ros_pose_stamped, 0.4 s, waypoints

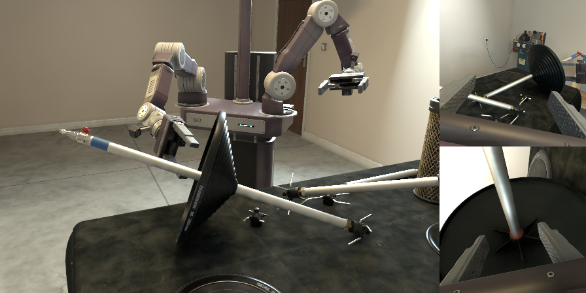R 667 118 167, 60 78 -20, 9 -32 -94, 76. L 196 418 284, 99 -10 -9, -11 -98 -13, 110. Camera 1355 500 465, -87 -37 -32, -40 92 0
right_pose: {position: {x: 0.6667, y: 0.1180, z: 0.1669}, orientation: {x: -0.761, y: 0.149, z: -0.282, w: 0.564}}
right_gripper: {position: 0.0760}
left_pose: {position: {x: 0.1961, y: 0.4178, z: 0.2841}, orientation: {x: -0.734, y: 0.087, z: -0.674, w: 0.011}}
left_gripper: {position: 0.1100}

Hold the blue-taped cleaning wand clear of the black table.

right_pose: {position: {x: 0.6693, y: 0.1223, z: 0.1666}, orientation: {x: -0.761, y: 0.150, z: -0.286, w: 0.563}}
left_pose: {position: {x: 0.1948, y: 0.4167, z: 0.2844}, orientation: {x: -0.733, y: 0.088, z: -0.674, w: 0.011}}
